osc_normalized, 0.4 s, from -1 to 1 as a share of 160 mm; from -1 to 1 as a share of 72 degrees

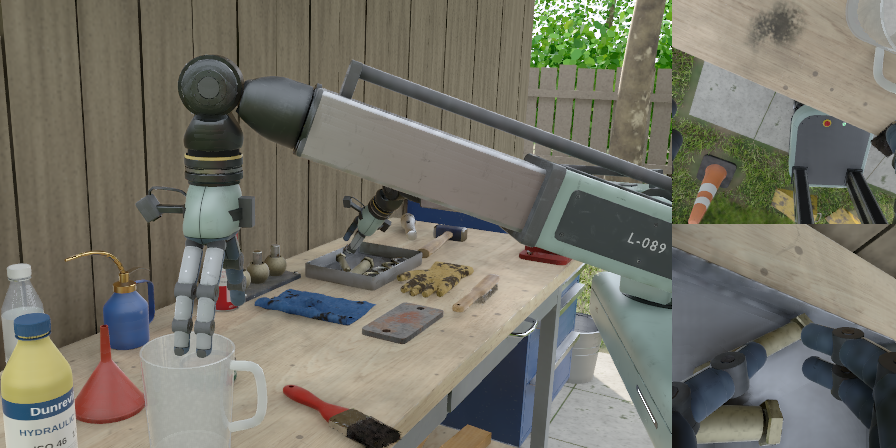R 656 -718 73, 53 -47 -71, -13 -87 48, 22, tips 0 -20 146, 12 19 147, -12 19 146. L 645 316 260, 0 0 -100, 0 -100 0, 126, tips 0 75 145, 12 -74 147, -12 -74 147. Camera 395 1030 540, 16 -96 -23, -99 -17 2

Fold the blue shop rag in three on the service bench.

[0.145, -0.174, -0.096, -0.054, 0.021, -0.082, 0.65, 0.000, 0.000, 0.000, 0.000, 0.000, 0.000, 0.000, 0.000, 0.000, 0.000, 0.000, 0.000, 0.000, 0.000, 0.000, -1.00, 0.000, 0.000, 0.000, 0.000, 0.000, 0.000, 0.000, 0.000, 0.000]
